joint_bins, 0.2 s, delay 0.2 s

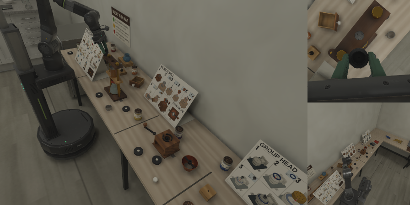R joints 50 17 91 -2 52 5, 314 -413 369, 20 -28 -94, -81 -58 0, 38. Torso joints 530. Base. Camera -330 -1575 982, 55 54 -64, 74 -67 7

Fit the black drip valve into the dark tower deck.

129 136 120 128 128 127 0 128 128 128 128
